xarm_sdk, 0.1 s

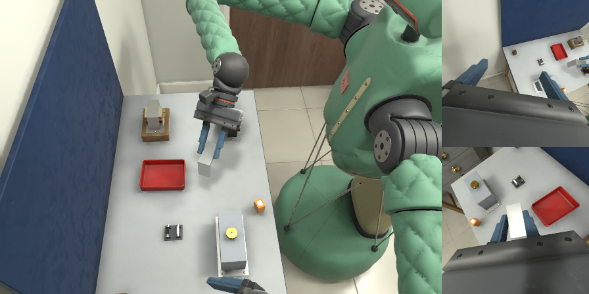R 549 225 124, 25 67 -70, 94 -35 0, 31. L 544 657 309, 66 -31 -69, -42 -91 0, 110. Camera 510 755 852, 1 -60 -80, -100 -2 0
right.set_servo_cartesian([549.4, 225.2, 123.7, 179.9, -45.8, 69.7])
right.set_gripper_position(242)
left.set_servo_cartesian([544.3, 656.9, 309.0, -180.0, -46.4, -25.2])
left.set_gripper_position(850)

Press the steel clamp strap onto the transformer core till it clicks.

right.set_servo_cartesian([532.8, 173.7, 128.8, 180.2, -45.5, 77.4])
right.set_gripper_position(149)
left.set_servo_cartesian([544.3, 656.9, 309.3, -179.9, -46.5, -25.2])
